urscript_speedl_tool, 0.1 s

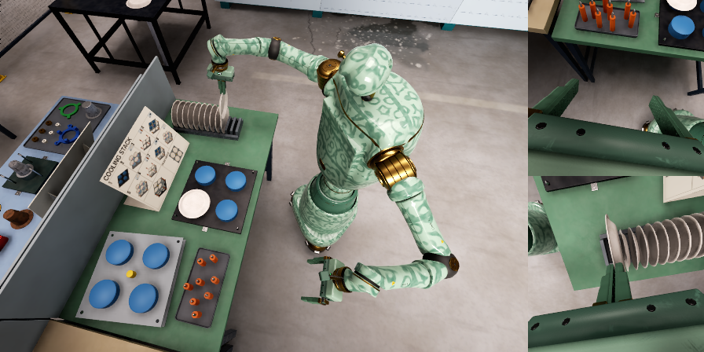R -212 827 921, -7 99 -10, -99 -6 15, 1. L 129 887 100, -64 76 8, 25 11 96, 110. Base. Camera 1127, -2 87 49, 100 2 0

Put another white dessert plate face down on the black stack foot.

speedl(in_tool([0.190, 0.009, -0.017, -0.59, 0.26, -0.36]), a=5) # right
rq_move(255) # right
speedl(in_tool([0.000, 0.000, 0.000, 0.00, 0.00, 0.00]), a=5) # left
rq_move(0) # left
set_base([0.000, 0.000, 0.00])
